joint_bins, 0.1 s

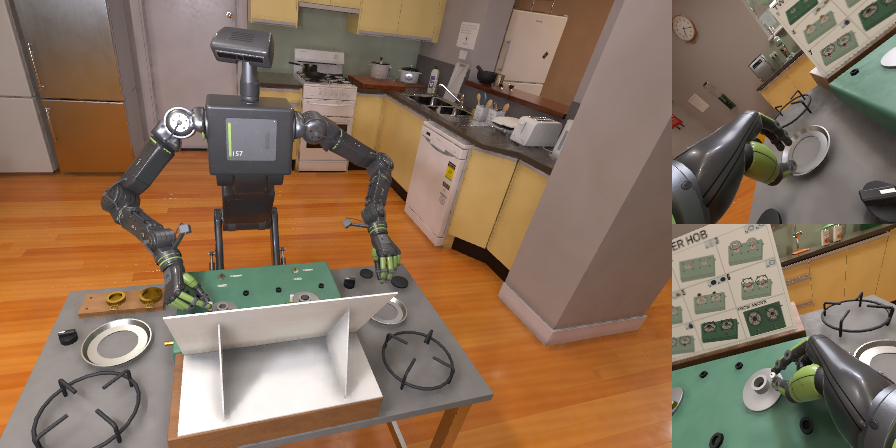R joints 18 40 -34 101 29 -34 80, 546 -154 89, 30 73 -61, 93 -37 1, 0, tips 19 38 124, 28 53 126, 7 45 63, -10 43 56, -22 42 51. L joints -5 64 -18 110 4 -31 62, 486 374 80, 43 1 -90, -90 0 -43, 21, tips 15 -29 125, 23 -65 126, 6 -65 125, -10 -40 66, -21 -39 60. Torso joints 425. Camera 1334 -93 799, -82 28 -50, 26 96 11

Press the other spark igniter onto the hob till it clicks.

128 128 128 128 128 128 128 1 128 128 128 128 128 128 128 128 128 128 128 128 128 128 128 128 128 128 128 128 128 128 57 128 128 128 128 128 128 128 128 128 128 128 128 128 128 128 128
